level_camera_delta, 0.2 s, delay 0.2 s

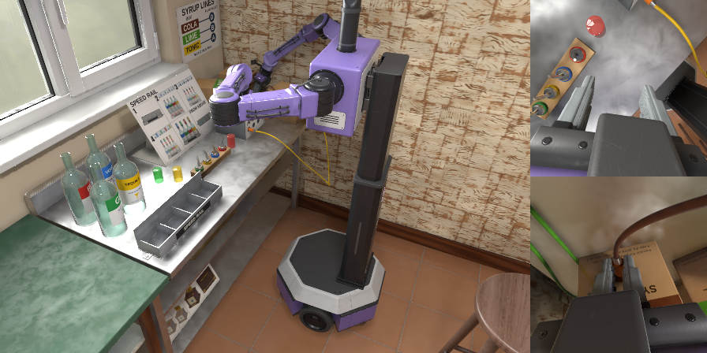R -57 901 2038, -40 91 13, -45 -7 -89, 14. L -100 763 1474, -1 96 26, 100 0 2, 59. Base. Camera 1737, 0 59 81, 100 1 0

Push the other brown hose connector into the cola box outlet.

R498500501501500502514 L498501501500500500500 B500500501
